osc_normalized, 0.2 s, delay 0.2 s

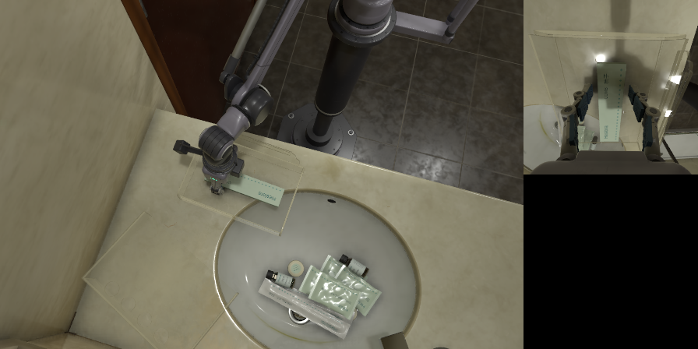R 474 -217 829, -2 -4 -100, -100 8 2, 62. Camera 695 -62 1712, -27 -8 -96, -27 96 0

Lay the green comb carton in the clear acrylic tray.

[-0.029, 0.021, 0.214, -0.040, -0.093, 0.014, -0.17]
